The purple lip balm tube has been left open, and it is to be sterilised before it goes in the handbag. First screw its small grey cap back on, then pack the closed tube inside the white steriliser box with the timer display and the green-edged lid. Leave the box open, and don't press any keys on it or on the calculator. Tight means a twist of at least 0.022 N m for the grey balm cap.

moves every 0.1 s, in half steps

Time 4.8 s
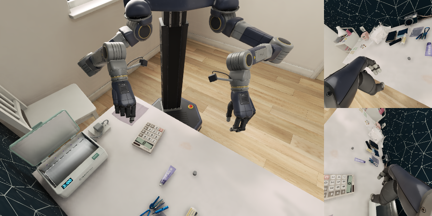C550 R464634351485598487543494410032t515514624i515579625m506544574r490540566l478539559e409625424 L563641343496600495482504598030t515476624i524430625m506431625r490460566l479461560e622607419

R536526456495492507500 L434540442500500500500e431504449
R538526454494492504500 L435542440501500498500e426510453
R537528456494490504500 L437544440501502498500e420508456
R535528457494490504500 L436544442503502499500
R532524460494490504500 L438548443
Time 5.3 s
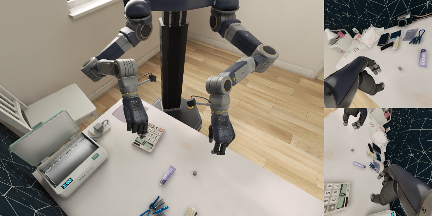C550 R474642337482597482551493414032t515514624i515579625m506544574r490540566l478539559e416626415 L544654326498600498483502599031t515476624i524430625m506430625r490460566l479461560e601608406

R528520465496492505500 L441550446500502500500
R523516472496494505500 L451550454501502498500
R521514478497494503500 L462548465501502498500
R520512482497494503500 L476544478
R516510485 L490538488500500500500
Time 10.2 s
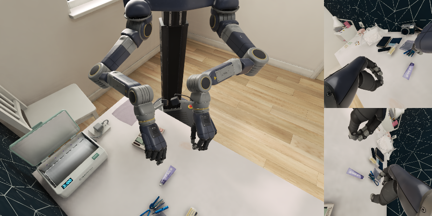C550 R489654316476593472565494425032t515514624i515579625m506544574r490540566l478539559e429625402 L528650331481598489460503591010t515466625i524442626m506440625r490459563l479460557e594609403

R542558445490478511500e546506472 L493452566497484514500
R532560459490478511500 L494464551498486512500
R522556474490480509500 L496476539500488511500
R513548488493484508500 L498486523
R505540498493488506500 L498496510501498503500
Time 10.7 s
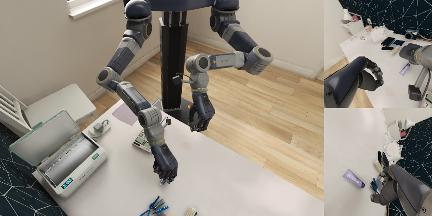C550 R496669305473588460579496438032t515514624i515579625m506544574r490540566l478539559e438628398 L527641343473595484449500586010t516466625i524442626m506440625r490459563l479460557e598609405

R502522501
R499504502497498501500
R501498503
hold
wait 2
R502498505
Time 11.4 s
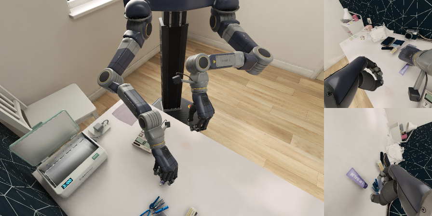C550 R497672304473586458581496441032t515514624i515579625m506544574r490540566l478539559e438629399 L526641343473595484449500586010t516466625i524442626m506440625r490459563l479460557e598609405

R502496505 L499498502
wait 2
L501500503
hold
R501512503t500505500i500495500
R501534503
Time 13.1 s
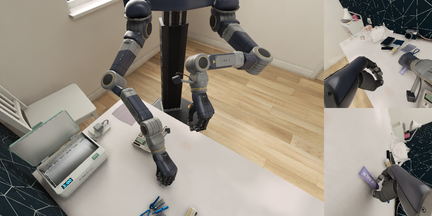C550 R497684305473587458581496441011t514527625i515563626m506544574r490540566l478539559e440634401 L526641343473595484449500586010t516466625i524442626m506440625r490459563l479460557e597609405

Rt501506500i501494500
Rt501506500
Rt502505498i501495498
Rt502510497i501490496m500500498r500500498l501500498
Rt502515495i502485494m500500497r500500497
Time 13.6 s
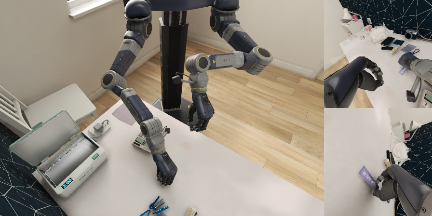C550 R497684304473586458581496441007t514530624i516560625m506544574r490540566l479539559e440634401 L526641343473595484449500586010t516466625i524442626m506440625r490459563l479460557e597609405

Rt502511497i502490497l501500497
Rt502509498i501492498m500500497r500500497
R500484504t502507498i501494498m500500497r500500497l500500498 L501498503499496502500
R500460506m500500497l500500498 L501496503499492508500
R501444509497496503500t501507498m500500497r500500497l500500498 L500496506498488512500
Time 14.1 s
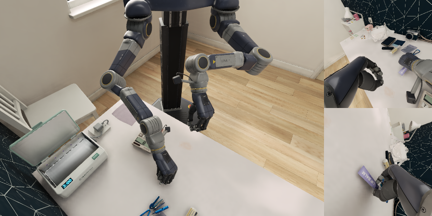C550 R497681305473587458581496441007t515530624i516560625m506544569r490540561l479539555e439633401 L526641343471594483446498584010t516466625i524442626m506440625r490459563l479460557e597610405

R501450515488488509500m500500497r500501498l500501498 L499496508498486512500
R500460517481480512500 L497496508500486513500
R500470517478478513500 L493494506500488513500
R500476517478476513500m500500498r500501499l500501499 L491492507500488513500
R499478519478476513500 L490492509499488515500
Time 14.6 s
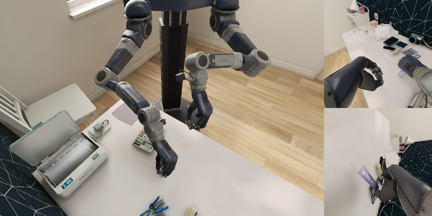C550 R497670308474575439590497457007t515530624i516560625m506544566r490541559l478541553e432632404 L524639345462590478437492577010t516466625i524442626m506440625r490459563l479460557e597613405

R499480521476476513500 L490492511499488515500
R501482522476476513500 L488492510500488513500
R500482523478476513500 L486492510501488513500
R498484523477474515500e467482515 L486492510501488513500e490500498
R498484523476474514500e467478515 L488492510501488513500
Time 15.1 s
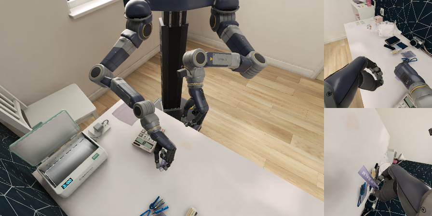C550 R496665313482556419598502479007t515530624i516560625m506544565r490541558l478541553e423631411 L520637347453584473430483569010t516466625i524442626m506440625r490459563l479460557e594614405

R498484523476476513500 L486492510501488515500
R497486525478476513500 L483494511501488515500
R497488525478476513500 L484494509501488513500
R499488525478476513500 L484494509501488515500
R499490527478476513500 L484494509501490515500
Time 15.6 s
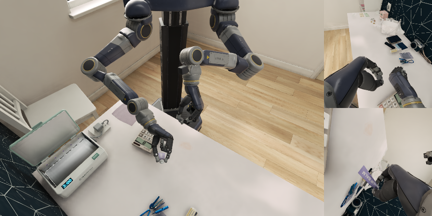C550 R496660319497535406599512501007t515530624i516560625m506544565r490541558l478541553e415625416 L515636348445578468425472560010t516466625i524442626m506440625r490459563l479460557e591617405

R499490527476476514500 L485496507503490516500
R497490525476476514500 L485496505503490516500
R497490526478476513500 L485498505503490514500
R497490526478476513500 L485500505503490514500
R497490525478476513500 L486502503503490516500
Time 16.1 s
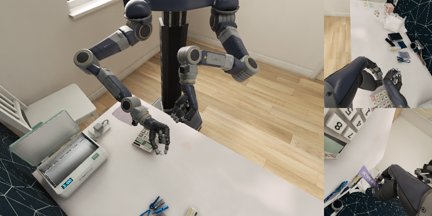C550 R496657325516514402594527519007t515530624i516560625m506544565r490541558l478541553e409616419 L510635349438570465425460552010t516466625i524442626m506440625r490459563l479460557e588620405

R497490525477476515500t500507498r499501500 L487502501503490516500t499495498m500502500
R497490525476476514500 L489504500503490516500
R497490525476474513500 L489508500503490516500e497510503
R497490526478474513500 L492506499502494511500
R497490525477476515500
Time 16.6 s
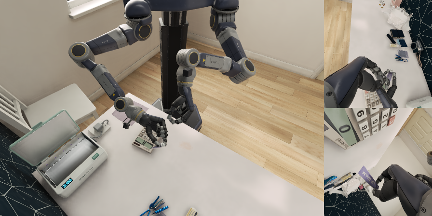C550 R495654332538497408583545532007t514530624i516560625m506544565r490542558l478541553e406609421 L506636349432562461427448544010t515466624i524442626m507439626r490459563l479460557e586623406

R497490525477476515500
R498488523476476513500
R496486522476476513500
R496486522478476513500
R497486520477476515500 Lt501496499
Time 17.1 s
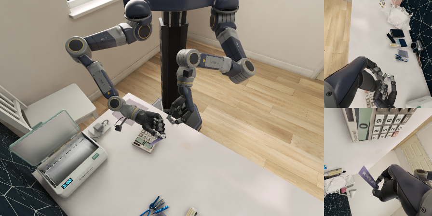C550 R495651339559484421568563538007t514530624i516560625m506544565r490542558l478541553e404603422 L506636349432562461427448544010t515466624i524442626m507439626r490459563l479460557e586623406

R499486521476476514500e503474491
R499484519476476513500e503474492
R499482519478476513500e502476494 L501498503499498502500
R499486515481480510500 L497502501
R500494506492490505500 L492508497500500500500
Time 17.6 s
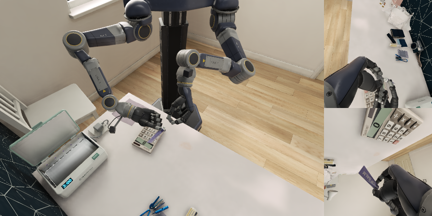C550 R495647344577478440551578536007t514530624i516560625m506544565r490542558l478541553e404597421 L506637349432562460427447544010t515466625i524442626m507440626r490459563l479460557e586624406

L493506495
hold
R503498503 L501500503
hold
hold
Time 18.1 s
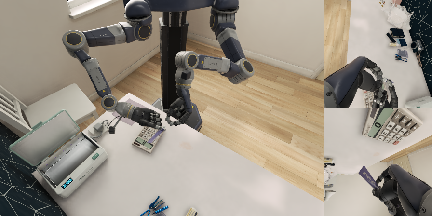C550 R495647344578478441550579537007t514530624i516560625m506544565r490542558l478541553e404596421 L505638348432562461427448544010t515466625i524442626m507440626r490459563l479460557e585624406

L492502497501500496500i500502499m499505498r500500499
L486506493505500493500t501495499l500500499
L485508494r500500498
L491506497501500498500m500503498l500500499
L496504499
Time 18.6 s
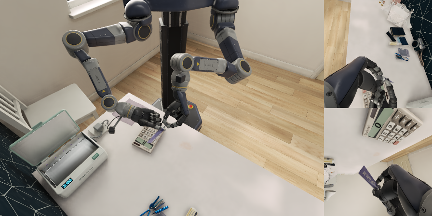C550 R495647344578478441550578537007t514530624i516560625m506544565r490542558l478541553e404596421 L502640346434565462425449543009t516466625i524443625m506441625r490459561l479460556e581622404

L498502499
L496504499
L494506498498502499500
L496504500494506498500t499495498
L497500501488512493500
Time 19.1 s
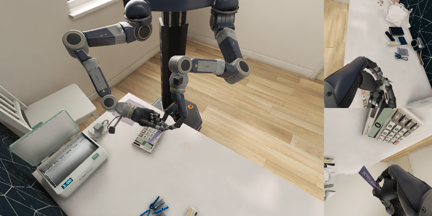C550 R495647344578478441550578537007t514530624i516560625m506544565r490542558l478541553e404596421 L500641345434565462426451545009t516466625i524443626m506441625r490459561l479460555e580623405

L501498503470528483500e530500505
L503500503452546474500
L503500503440558467500e567504516
L501498503435564463500
L501496503431568462500e578496525
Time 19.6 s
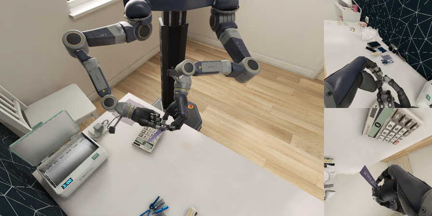C550 R495647344578478441550578537007t514530624i516560625m506544565r490542558l478541553e404596421 L500641345434565462449499586009t515466624i524443625m506440625r490459561l479460555e594623408

L503498503431568462500
L505496504440560467500e564488523
L505496504450548473500
L507496505463534480500
Ri501493498 L507494505477522487500
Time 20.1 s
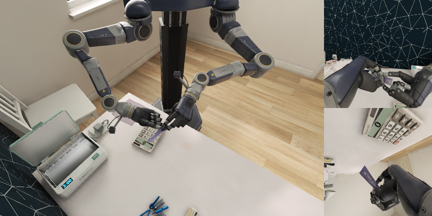C550 R495647344578478441550578537007t514530624i516560625m506544565r490542558l478541553e404596421 L501642346434565462503553585009t515466624i524443625m506440625r490459561l479460555e609622414

Rt501509498i501491497r500500499 L506494502489512496500
Rt502510498i501490497m500501499r500501498l500500499
Rt503512497i502488496m500501498
Rt503513497i502487496
Rt503510498i502490497
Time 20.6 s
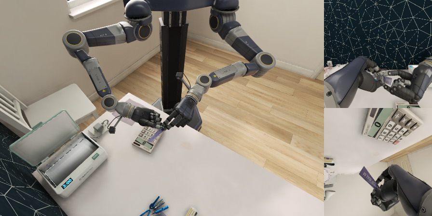C550 R495647344578478441550578537007t513530624i516559625m506545563r490543557l478541552e404596421 L501641346434565462509557582009t515466624i524443625m506440625r490459561l479460555e611622415

Rt501503499i501497499m500500501
Rt500499500i500501500
Rt500498500i499502500
Rt500497500i499503500
Rt500495500i499504500
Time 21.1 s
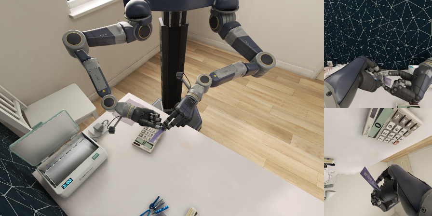C550 R495647344578478441550579536011t513528624i515562626m506545564r490543557l478541552e404596421 L501641346434565462509557582009t515466624i524443625m506440625r490459561l479460555e611622415

Rt501494500i500508500m500498504r500498503l500500502
Rt502497500m500500504r500499503l501498505
Rm500499507r500498507l501498505
Rl500499502
Rm500499504r500500503l500500502
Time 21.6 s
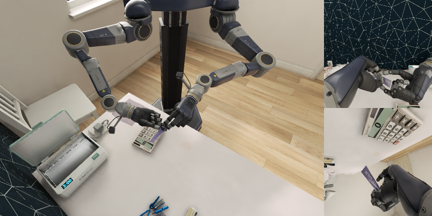C550 R495647344578478441550578536018t514524624i515570626m506544571r490540563l478539557e404596421 L501641346434565462509557582009t515466624i524443625m506440625r490459561l479460555e611622415

Rm500500502r500500502
Rm500500502r500500502
Rl501500502
L501498503506496502500
R498500499r500500501 L502496501528472517500e478494485
R495504496 L500494500552446532500
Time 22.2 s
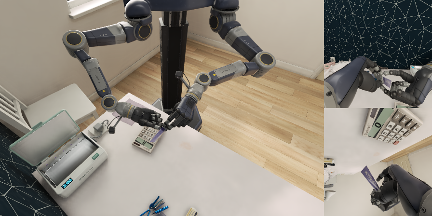C550 R495647344578478441550578536018t514524624i515570626m506543574r490540566l479539559e404596421 L501641346434565462498549587009t515466624i524443625m506440625r490459561l479460555e609621413

R495506496 L499498502565436537500e436510472
R495504496 L499502504569434538500
R497502497 L500500504569432538500e419506472
L501500503571432539500
L501498503569432538500e421492477
